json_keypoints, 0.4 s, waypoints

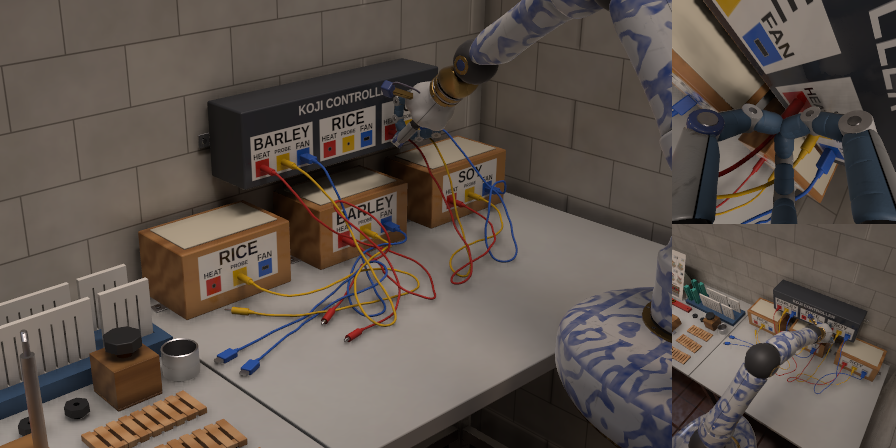R 746 -110 1003, 74 -4 -67, 28 -88 37, 1, tips 0 -10 133, 4 2 129, -9 5 133. Base. Camera -499 1107 1548, 70 -60 -38, -65 -76 -1
{"arm": {"points": [657.0, -104.6, 1083.9, 742.7, -100.8, 999.3, 748.6, -119.1, 1006.9], "thumb": [0.0, -9.9, 132.8], "index": [4.3, 2.5, 129.4], "middle": [-8.7, 5.2, 133.3]}, "base": [0.0, 0.0, 0.000]}

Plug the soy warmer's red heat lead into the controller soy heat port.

{"arm": {"points": [671.5, -104.9, 1083.2, 757.8, -101.5, 999.3, 763.4, -119.1, 1006.8], "thumb": [0.0, 1.4, 125.6], "index": [-4.9, -3.0, 122.0], "middle": [5.9, -3.3, 121.4]}, "base": [0.1, 0.0, 0.000]}
